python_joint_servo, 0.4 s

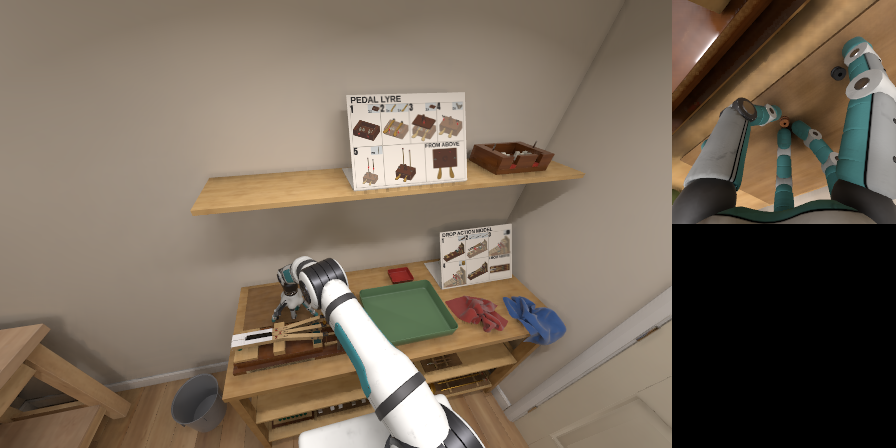R joints -20 76 61 0 43 23, 682 225 874, 0 0 -100, 100 -6 0, 20, tips 0 -19 146, 93 -30 143, 11 15 146, -10 14 146, -97 -32 142. Torso joints 876. Base. Camera 30 170 1838, 79 -17 -59, -21 -98 0
arm.servo_j([-0.347, 1.318, 1.065, -0.002, 0.752, 0.406])
arm.gripper.move(0.020)
arm.move_thumb(0.000, -0.019, 0.146)
arm.move_index(0.093, -0.030, 0.143)
arm.move_middle(0.011, 0.015, 0.146)
arm.move_ring(-0.010, 0.014, 0.146)
arm.move_little(-0.097, -0.032, 0.142)
torso.move(0.876)
base.move(0.000, 0.000, 0.000)

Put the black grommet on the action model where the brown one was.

arm.servo_j([-0.394, 1.264, 1.086, -0.003, 0.785, 0.455])
arm.gripper.move(0.018)
arm.move_thumb(0.000, -0.019, 0.147)
arm.move_index(0.112, -0.037, 0.130)
arm.move_middle(0.011, 0.016, 0.146)
arm.move_ring(-0.010, 0.015, 0.146)
arm.move_little(-0.113, -0.036, 0.129)
